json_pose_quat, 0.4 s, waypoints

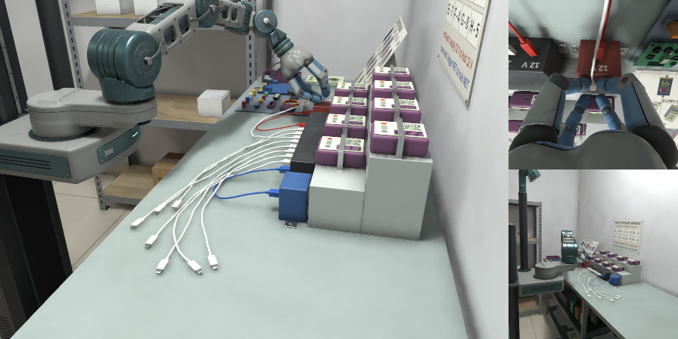R 570 492 902, 67 -1 -74, 50 75 44, 21, tips 0 -20 157, 20 0 157, 0 20 157, -20 0 157. Base. Camera 743 -795 1276, -26 86 -44, 96 28 -1
{"arm": {"position": [0.570, 0.492, 0.902], "rotation": [0.337, 0.331, 0.873, 0.122], "gripper": 0.021, "thumb": [0.000, -0.020, 0.157], "index": [0.020, 0.000, 0.157], "middle": [0.000, 0.020, 0.157], "ring": [-0.020, 0.000, 0.157]}, "base": [0.000, 0.000, 0.000]}

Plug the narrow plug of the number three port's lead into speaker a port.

{"arm": {"position": [0.572, 0.492, 0.898], "rotation": [0.331, 0.332, 0.875, 0.120], "gripper": 0.022, "index": [0.021, 0.000, 0.157]}}
